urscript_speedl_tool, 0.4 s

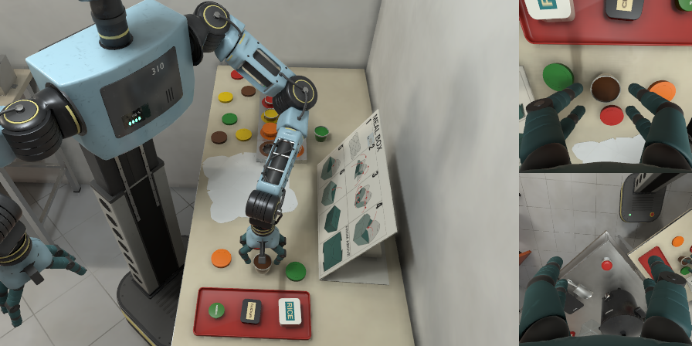R -393 761 366, 0 100 0, 66 0 75, 112, tips 19 -66 131, 19 66 131, -19 66 131, -19 -66 131. L 11 1065 609, 0 100 0, -100 0 4, 60, tips 19 38 131, 19 -38 131, -19 -38 131, -19 39 131. Base. Camera 1134, 0 76 64, 100 0 0

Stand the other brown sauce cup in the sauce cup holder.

speedl(in_tool([0.000, 0.000, 0.000, 0.00, 0.00, 0.00]), a=5) # right
rq_move(0) # right
set_thumb([0.000, 0.000, 0.000]) # right
set_index([0.000, 0.000, 0.000]) # right
set_middle([0.000, 0.000, 0.000]) # right
set_ring([0.000, 0.000, 0.000]) # right
speedl(in_tool([0.007, 0.000, 0.044, 0.00, 0.00, 0.00]), a=5) # left
rq_move(140) # left
set_thumb([0.000, -0.013, 0.000]) # left
set_index([0.000, 0.014, 0.000]) # left
set_middle([0.000, 0.014, 0.000]) # left
set_ring([0.000, -0.014, 0.000]) # left
set_base([0.000, 0.000, 0.000])
